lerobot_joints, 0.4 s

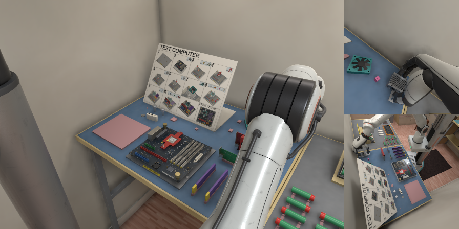R joints -18 40 76 -8 29 -5, 798 264 33, 2 1 -100, 95 30 3, 67, tips 22 23 177, 34 110 178, 10 111 178, -14 57 94, -30 56 85. Torso joints 406. Base. Camera -50 -97 667, 49 67 -56, 79 -61 -4
{"j1.pos": -18.2, "j2.pos": 40.4, "j3.pos": 76.3, "j4.pos": -8.4, "j5.pos": 28.7, "j6.pos": -5.3, "grip.pos": 49, "thumb_x.pos": 21.6, "thumb_y.pos": 22.7, "thumb_z.pos": 176.8, "index_x.pos": 34.0, "index_y.pos": 110.1, "index_z.pos": 178.0, "middle_x.pos": 9.5, "middle_y.pos": 111.4, "middle_z.pos": 178.4, "ring_x.pos": -14.1, "ring_y.pos": 56.9, "ring_z.pos": 93.9, "little_x.pos": -30.5, "little_y.pos": 55.5, "little_z.pos": 84.8, "t1.pos": 405.6, "forward.pos": 0.0, "left.pos": 0.0, "turn_left.pos": 0.0}

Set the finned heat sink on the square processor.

{"j1.pos": -18.2, "j2.pos": 43.1, "j3.pos": 71.1, "j4.pos": -9.0, "j5.pos": 35.6, "j6.pos": -8.8, "grip.pos": 42, "thumb_x.pos": 21.6, "thumb_y.pos": 27.7, "thumb_z.pos": 176.8, "index_x.pos": 34.0, "index_y.pos": 105.1, "index_z.pos": 178.0, "middle_x.pos": 8.7, "middle_y.pos": 106.7, "middle_z.pos": 178.4, "ring_x.pos": -14.2, "ring_y.pos": 57.0, "ring_z.pos": 94.3, "little_x.pos": -30.2, "little_y.pos": 55.8, "little_z.pos": 84.5, "t1.pos": 405.3, "forward.pos": 0.0, "left.pos": -0.1, "turn_left.pos": 0.0}
